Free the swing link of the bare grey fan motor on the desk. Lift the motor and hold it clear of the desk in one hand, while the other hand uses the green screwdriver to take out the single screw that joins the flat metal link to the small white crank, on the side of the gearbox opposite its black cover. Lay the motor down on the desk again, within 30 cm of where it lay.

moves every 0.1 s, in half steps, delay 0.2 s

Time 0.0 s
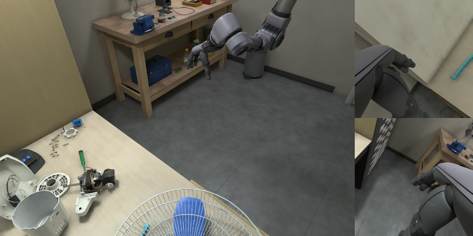C540 R514611462495600496441500581096t515488623i526605624m505606625r484606622l460602603e590591494 L635626276498600497464503593096t515512623i526395624m505394625r484394622l460398603e668580372

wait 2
Rr501490501l500498501
Rr504458494l505476507
Rr505437467l511447495
Rr503450447l512440467
Rr501479458l507463454
Rr500497480l501491467
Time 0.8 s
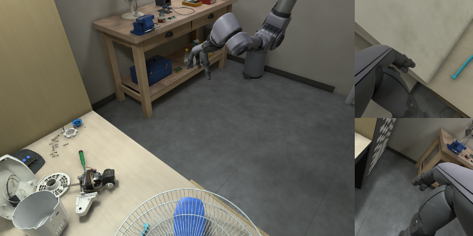C540 R514611462495600496441500581096t515488623i526605624m505606625r489549602l469559605e590591494 L635626276498600497464503593096t515512623i526395624m505394625r484394622l460398603e668580372

Rr500499493l499502485
Rr500500495l500501494
Rl500500496
Lr501511501l500502501
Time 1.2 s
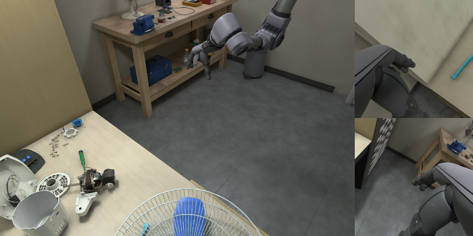C540 R514611462495600496441500581096t515488623i526605624m505606625r489539569l473538562e590591494 L635626276499600497464503593096t515512623i526395624m505394625r484394622l460398603e668580372

Lr504542494l505524507
Lr505563467l511553495
Lr503549448l512560467
Lr501521458l507537454
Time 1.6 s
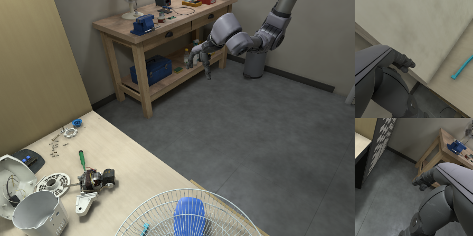C540 R514611462495600496441500581096t515488623i526605624m505606625r489540566l473538559e590591494 L635626276499600497464503593096t515512623i526395624m505394625r487425620l464414609e668580372

Lr500503480l501509467
Lr500501493l499498485
Lr500500495l500499494
R498500496500498500500t500503501i500497501m500496500 L498492496496502500500t500497501i500503501m500504500l500500496
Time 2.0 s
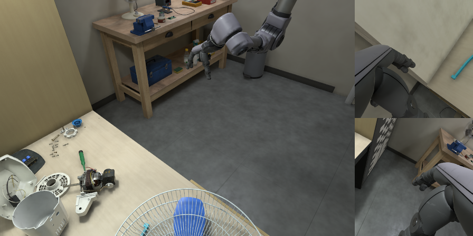C540 R514611462495600496441500581096t515488623i526605624m505606625r489540566l473538559e590591494 L635626276499600497464503593096t515512623i526395624m505394625r489460571l473463564e668580372

R493500493500496498500t500507501i499493501m500493500 L497482488488504501500t500493501i499507501m500507500
R489498487500492498500t500510501i499490501m500490500 L492468481480508502500t500490501i499510501m500510500
R484498481500488498500t500511500i499490500m500490500 L488454475474514502500t500489500i499510500m500510500
R484500477500486498500t500510500i499491500m500489500 L486444475470516504500t500490500i499509500m500511500
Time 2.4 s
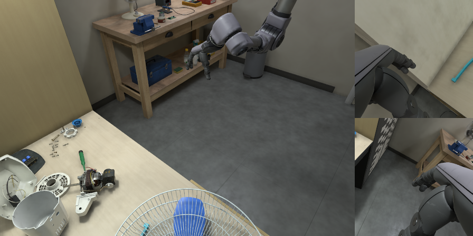C540 R513611461496600496439501579092t515493624i525599626m505601625r489540566l473538559e589591492 L634623274498600491466508594092t515507624i525401626m505399625r489460566l473462559e669581373

R482498475500486498500t500510500i499490500m500489500 L486440477468516505500t500490500i499510500m500511500
R484498477500488498500t500511500i499490500m500489500 L484440481468516503500t500489500i499510500m500511500
R482498477500488498500t500511500i499490500m500489500 L483436485468518503500t500489500i499510500m500511500
R482498477500486498500t500511500i499490500m500489500 L481436490470518500500t500496500i500500499m500502500
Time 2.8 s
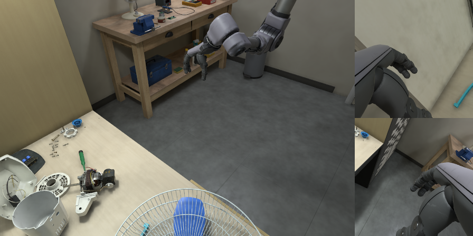C540 R510611456498600496431502573066t515506624i524586626m505587625r489540566l473538559e587590489 L631611268493595469477528593065t515494624i524414626m505413625r489460566l473462559e672583375

R484500477500486498500t500501500i500497500m500499500 L479436494470518500500t500487499i500505499m500506499r500500498l500500498
R484500477500486498500t500508499i500496499m500496499r500500499l500500499 L478436500470520500500t500499500i500503500m500502500r500500499l500501500
R484498477500486498500t500499500i500497500m500498500r500501500l500499500 L478436504470520500500t500498500i500505500m500503500l500500501
R484498477500486498500t500503500i500495500m500495500 L477434508470520500500t500492499i500505500m500505499l500499500
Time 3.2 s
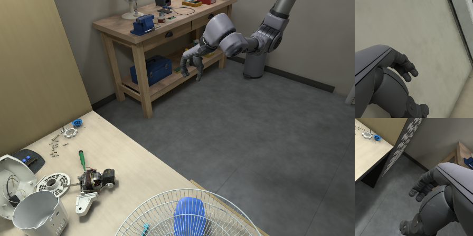C540 R506611451500600496424503565047t515515624i523577626m505578625r489540566l473538559e584590485 L626596266487585450489549586046t515482624i523420625m505421625r489460565l473462558e675585378

R484500475500486498500i500499500m500499500l500500501 L475434512472520500500t500501500i500501500m500501500r500500501l500500501
R486502477500488500500t501515498i500494499m500494499r500500498l500501499 L475438518472522498500t500502500
R484500477500488500500t500501500i500499500m500499500r500499500l500501500 L476440522472522498500
R484500477500486498500t500501500i500499500m500499500 L472444526476522500500
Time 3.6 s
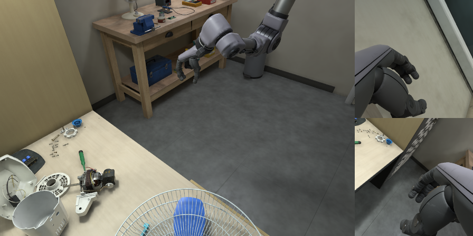C540 R502611446502600496418504557039t515519624i523573625m505574625r489541566l473537560e582589481 L621581267479572435502567574040t515480624i523424625m505425625r489460566l473462559e678586380

R484500477500486500500t499496501i500502501 L466448527478526500500
R486502477500486500500i500501500 L460458525480528502500
R486504475500486500500t500499500 L454464526482530505500
R484502477500486500500 L452470528485532507500
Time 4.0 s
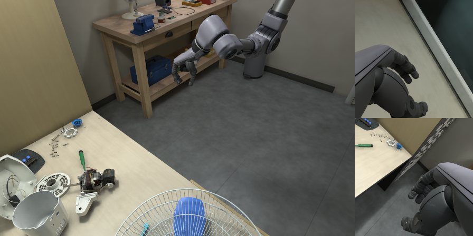C540 R499611441503600497412504548035t515522624i523572626m505572625r489540566l473538559e580588478 L613568273466560427515580558044t515483624i523423625m505423625r489460566l473463560e679587383

R484504477500486500500 L452472530486532505500
R486506477500488500500 L457474534486532505500
R486504475500488500500 L459474538486532505500
R486504475498486500500 L461476541486532505500
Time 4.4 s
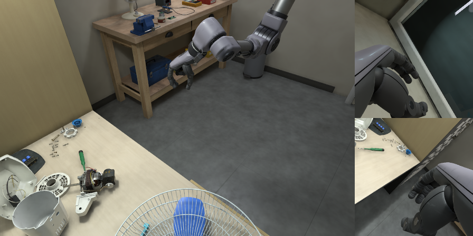C540 R496612436504600497408505538036t515521624i523572625m505572625r489540566l473538559e579587475 L602561280447550431524586544044t515483624i523423625m505423625r489460566l473463560e675588385

R488506477500486500500 L464478545486532505500
R488506477500486500500 L466480549486532505500
R488508475500486500500 L470480551486534505500
R486508475500486502500 L472482554486534503500
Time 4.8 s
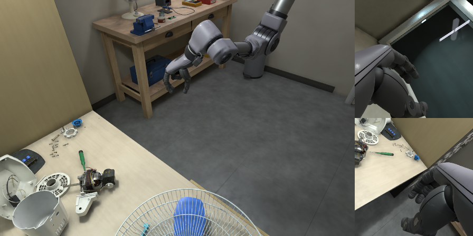C540 R493613430504600498404505529036t515521624i523572625m505572625r489540566l473538559e577586472 L593555289430540441529592528044t515483624i523423625m505423625r489460566l473463560e677588386

R486508475500486502500 L477484556484534503500
R486508477500486500500 L483488562482532501500
R488508477500486500500 L491494567480526496500
R488508475500488502500 L498498572475522490500
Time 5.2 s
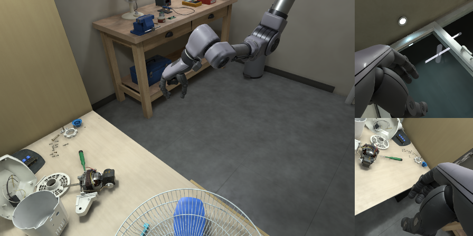C540 R490615425504600499402504518036t515521624i523572625m505572625r489540566l473538559e575585469 L587551302416531455530595509044t515483624i523423625m505423625r489460566l473463560e684588383

R488508475498488502500 L500502576473520486500
R488510475498486502500 L502506578471518486500
R488510477500486502500 L502514576473518486500
R488508475500486502500 L506518576475518484500
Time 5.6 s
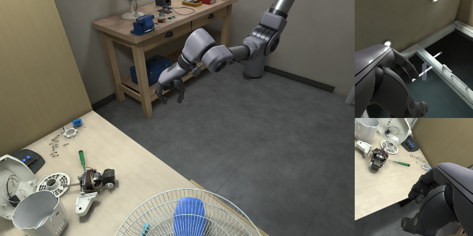C540 R487617419504600499400504508036t515521624i523572625m505572625r489540566l473538559e574583466 L586550318412529462537592486044t515483624i523423625m505423625r489460566l473463560e690589387

R488508475500486504500 L508522576472518482500
R488510477500488504500 L508528574472516480500
R490510475500488502500 L510532573474516480500
R490508479500488502500 L511530563478514482500
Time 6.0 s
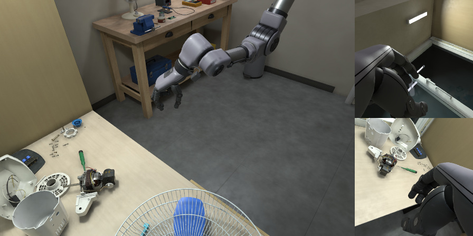C540 R484619414502600500400502497036t515521624i523572625m505572625r489540566l473538559e573582462 L587554336411532466544582462044t515483624i523423625m505423625r489460566l473463560e692591394

R493506483500490502500 L510526547483512485500
R497504490500494502500 L506518528491508491500
L503508510
R500500500
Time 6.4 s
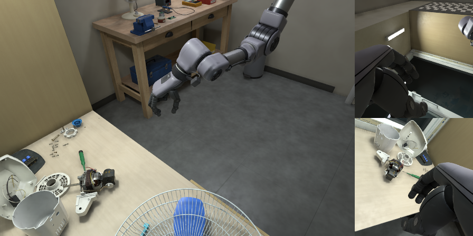C540 R482620410500600500401501489036t515521624i523572625m505572625r489540566l473538559e572581460 L589559348412536469548570447044t515483624i523423625m505423625r489460566l473463560e693592401

L500500500500500498500
hold
L500500500500500500500
hold
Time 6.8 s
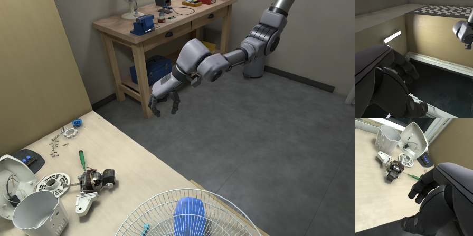C540 R482620409500600500401500489036t515521624i523572625m505572625r489540566l473538559e572581460 L590560349413538469549569446044t515483624i523423625m505423625r489460566l473463560e693592401

hold
B500498501
B501492503
L498500500 B502484506
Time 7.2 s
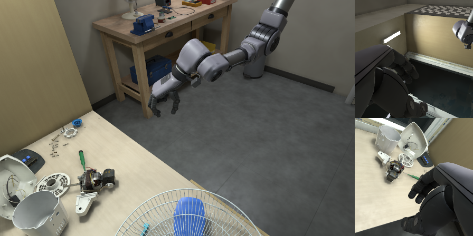C540 R482620409500600500401500489036t515521624i523572625m505572625r489540566l473538559e572581460 L590560349413537469549569446044t515483624i523423625m505423625r489460566l473463560e693592401

B502475509
B503468511
B504462514
B505454517
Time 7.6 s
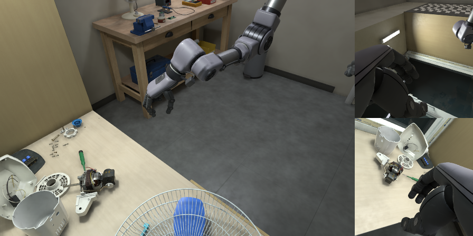C540 R475620411500600500401500487036t515521624i523572625m505572625r489540566l473538559e564581464 L584560353413538467550569447044t515483624i523423625m505423625r489460566l473463560e686592408

B506448519
B507444521
B507440522
B507437523
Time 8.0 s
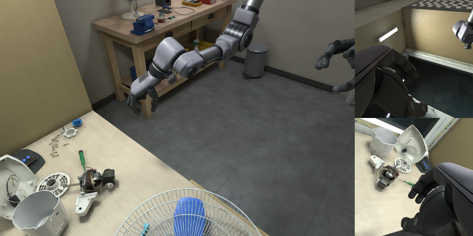C540 R460620414500600500402500481036t515521624i523572625m505572625r489540566l473538559e545581472 L572560362416538462553569450044t515483624i523423625m505423625r489460566l473463560e670592423

B508434525
B508432525
B508430526
B508431526
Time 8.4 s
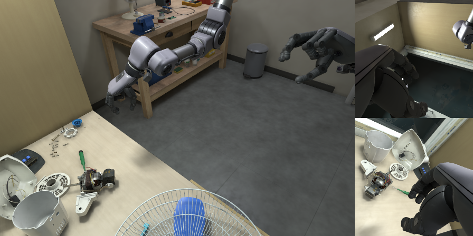C540 R440620416500600500404500474036t515521624i523572625m505572625r489540566l473538559e520581480 L555560373419538456557569455044t515483624i523423625m505423625r489460566l473463560e649592441

B508432525
B508434524
B507438523
B507440523
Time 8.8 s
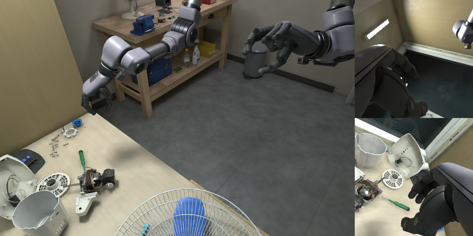C540 R418620417500600500406500466036t515521624i523572625m505572625r489540566l473538559e494581487 L537560383422537449560569459044t515483624i523423625m505423625r489460566l473463560e625592458

B506446520
B505452518
B505457516
B504463513
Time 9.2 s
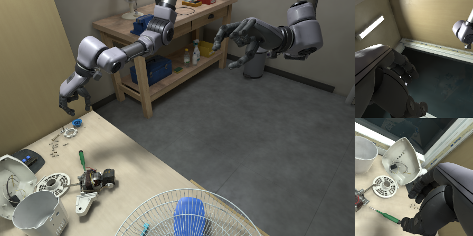C540 R401620416500600500408500460036t515521624i523572625m505572625r489540566l473538559e472581491 L522560390426537444562569463044t515483624i523423625m505423625r489460566l473463560e605592470

B503470511
B502479508
B502486505
hold
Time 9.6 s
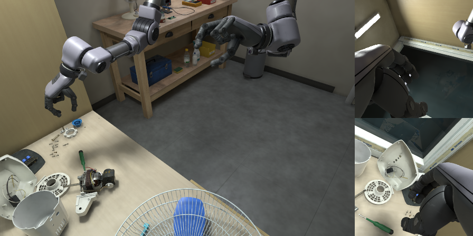C540 R391620415500600500410500457036t515521624i523572625m505572625r489540566l473538559e460581493 L513560393428537442564569465044t515483624i523423625m505423625r489460566l473463560e593592477

hold
hold
hold
hold
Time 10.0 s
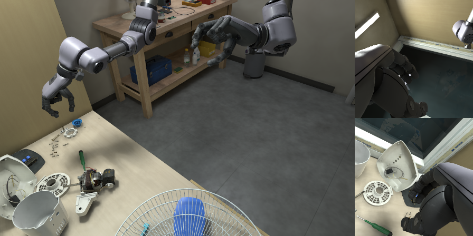C540 R391620415500600500410500457036t515521624i523572625m505572625r489540566l473538559e458581493 L512560393428538442564569465044t515483624i523423625m505423625r489460566l473463560e592592477

hold
hold
R500504500 L500504500
R500514500e500514500 L500514500e500514500
R500528500e500530500 L500528500e500530500
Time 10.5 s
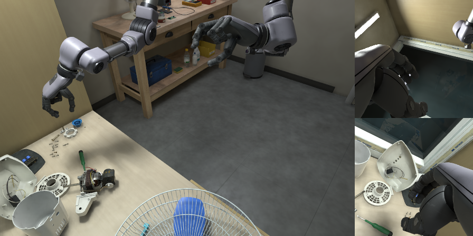C540 R390621415500600500410500457036t515521624i523572625m505572625r489540566l473538559e458581493 L512560393428537442564569465044t515483624i523423625m505423625r489460566l473463560e592592477

R500538500e500540500 L500538500e500540498
R500544500e500542500 L500544500e500542502
R500550500e500542500 L500550500e502540504
R500550500e500540500 L500548500e502540504
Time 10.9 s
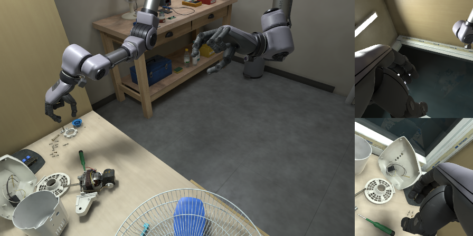C540 R390629415500600500410500457036t515521624i523572625m505572625r489540566l473538559e458588493 L512568393428537442564569465044t515483624i523423625m505423625r489460566l473463560e592600477

R500546500e500542500 L500546500e502542502
R500538500e500540500 L500540500e500540500
R500536500e500540500 L500536500e500540498
R500538500e500540500 L500538500e500540498
